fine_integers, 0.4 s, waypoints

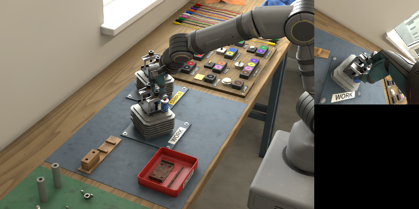R 519 26 155, -1 0 -100, 82 -57 -1, 16, tips 12 19 105, 13 59 105, 5 36 58. Base. Camera 9 1082 887, 36 -75 -55, -90 -44 2
51922,2569,15541,-27789,-14573,151,1558,1222,1924,10455,1289,5887,10548,533,3598,5844,0,0,0

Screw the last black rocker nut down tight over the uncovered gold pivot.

51869,2501,15610,-20881,-23443,112,1504,1229,2017,10438,1276,5852,10574,534,3610,6194,-7,-7,-3
